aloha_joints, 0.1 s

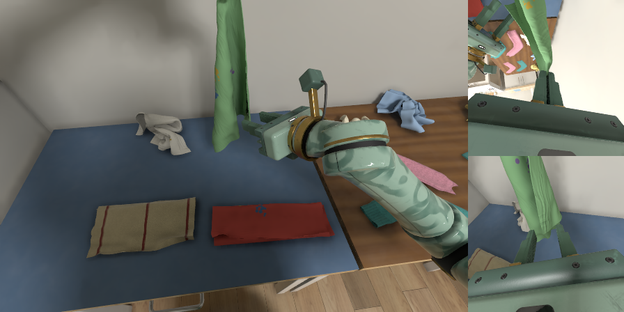R joints 45 30 -44 136 47 -87 59, 500 -45 989, 73 52 -44, 57 -82 -1, 36. L joints 128 32 -90 92 132 -67 167, 554 14 1204, 33 -64 -69, 93 7 37, 2. Torso joints 264. Base. Head 0 52. Camera 172 0 1292, 62 0 -79, 0 -100 0
[2.239, 0.560, -1.577, 1.610, 2.310, -1.163, 2.920, 0.02, 0.777, 0.520, -0.766, 2.367, 0.812, -1.511, 1.023, 0.32, 0.264, 0.000, 0.000, 0.000, 0.002, 0.907]

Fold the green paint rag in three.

[2.239, 0.560, -1.577, 1.611, 2.310, -1.162, 2.921, 0.04, 0.784, 0.489, -0.782, 2.314, 0.779, -1.485, 1.004, 0.32, 0.264, 0.000, 0.000, 0.000, 0.002, 0.908]
